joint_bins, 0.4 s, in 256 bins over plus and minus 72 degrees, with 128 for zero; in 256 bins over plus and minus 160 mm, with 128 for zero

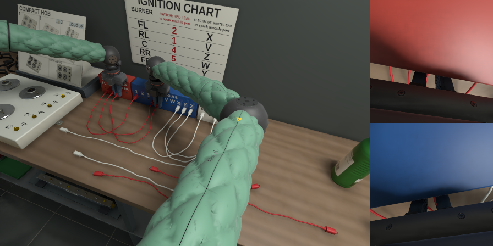R joints 83 16 -95 68 -95 80 -125, 940 20 53, 1 0 -100, -4 -100 0, 14. L joints 96 33 -118 74 101 -67 36, 950 252 53, 2 0 -100, -4 -100 0, 14. Torso joints 842. Base. Camera 231 -292 663, 71 16 -69, 29 -96 7

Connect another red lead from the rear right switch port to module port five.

128 125 128 121 129 128 124 1 126 125 130 122 129 127 125 0 128 128 128 128
